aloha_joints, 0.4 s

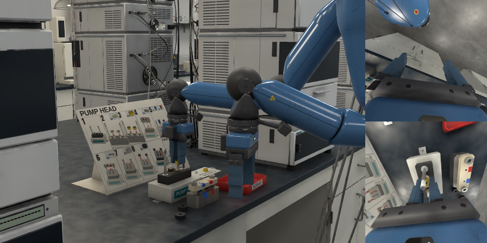R joints -12 25 71 0 -96 -61, 578 -113 113, 0 0 -100, -95 30 0, 19. L joints 21 -23 138 0 -115 -21, 265 287 182, 0 0 -100, 0 100 0, 94. Torso joints 791. Base. Camera 16 1274 506, 36 -92 -18, -93 -37 0
[0.373, -0.400, 2.402, 0.002, -1.999, -0.372, 1.00, -0.202, 0.440, 1.230, 0.003, -1.669, -1.066, 0.20, 0.791, 0.000, 0.000, 0.000]

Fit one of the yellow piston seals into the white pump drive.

[0.373, -0.399, 2.401, 0.002, -1.999, -0.371, 1.00, -0.203, 0.441, 1.208, 0.003, -1.646, -1.063, 0.00, 0.791, 0.000, 0.000, 0.000]
